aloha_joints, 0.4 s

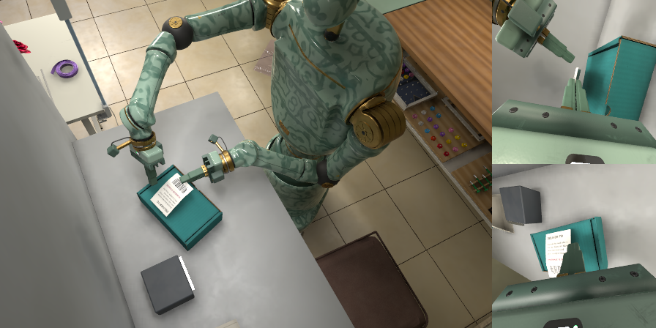R joints 96 16 -95 64 121 -67 51, 629 -10 134, 15 46 -88, 23 -88 -42, 0. L joints 12 -3 -36 108 -40 -47 -32, 546 28 121, 99 -9 -9, -8 3 -100, 0. Torso joints 290. Base. Camera 688 478 1117, -30 -36 -88, -85 51 8
[0.201, -0.050, -0.625, 1.891, -0.706, -0.814, -0.561, 0.00, 1.677, 0.275, -1.657, 1.114, 2.120, -1.174, 0.883, 0.00, 0.290, 0.000, 0.000, 0.000]

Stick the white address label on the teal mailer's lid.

[0.159, -0.040, -0.616, 1.822, -0.847, -0.728, -0.454, 0.00, 1.613, 0.109, -1.664, 0.977, 2.054, -1.118, 0.895, 0.00, 0.290, 0.000, 0.000, 0.000]
